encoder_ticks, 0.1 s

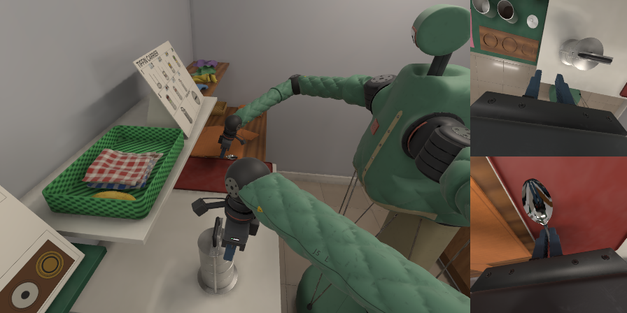R joints 70 58 -88 108 -119 68 55, 768 -323 70, 28 0 -96, -1 100 0, 6. L joints 98 82 -93 124 87 -86 42, 621 468 327, 16 0 -99, 1 -100 0, 28. Torso joints 732. Base. Camera 575 843 827, 9 -84 -54, -99 -12 2
2840,2710,1045,3277,693,2826,2668,6,3158,2980,995,3456,3040,1067,2530,28,732,0,0,2048

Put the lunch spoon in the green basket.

2837,2749,1038,3359,678,2841,2711,4,3158,2979,995,3456,3040,1067,2530,28,731,0,0,2048
